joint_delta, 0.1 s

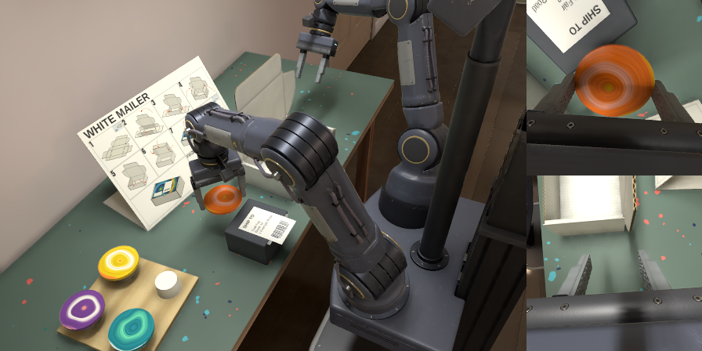R joints 11 19 -20 76 21 92 62, 448 -340 161, 3 59 -81, 100 -5 0, 57. L joints -20 20 -4 96 -19 71 -17, 441 162 113, 0 1 -100, 64 77 1, 92. Torso joints 357. Base. Camera -66 727 872, 41 -61 -68, -87 -49 -9

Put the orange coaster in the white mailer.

L446529522499505497577497
